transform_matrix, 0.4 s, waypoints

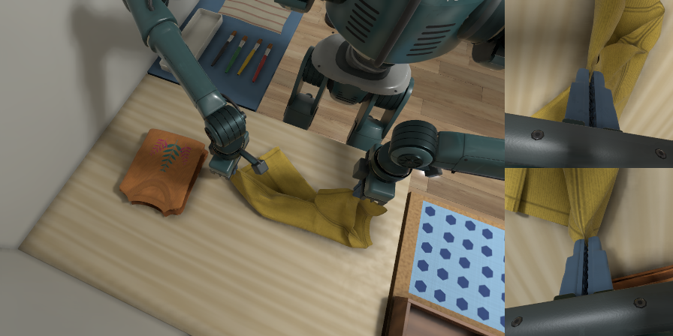R 414 -226 70, -1 0 -100, 100 -2 -1, 2. L 368 80 118, 7 1 -100, 99 8 7, 3. Base. Camera 628 -90 684, -35 -13 -93, -39 92 1
right matrix: 0.024 1.000 -0.007 0.414 1.000 -0.024 0.002 -0.226 0.002 -0.007 -1.000 0.070; gripper: 0.002
left matrix: -0.084 0.994 0.070 0.368 0.996 0.084 0.010 0.080 0.004 0.070 -0.998 0.118; gripper: 0.003
base: 0.000 0.000 0.000

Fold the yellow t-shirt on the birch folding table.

right matrix: 0.050 0.999 -0.007 0.403 0.999 -0.050 0.002 -0.220 0.001 -0.007 -1.000 0.060
left matrix: -0.054 0.997 0.051 0.346 0.999 0.054 0.004 0.081 0.001 0.052 -0.999 0.088
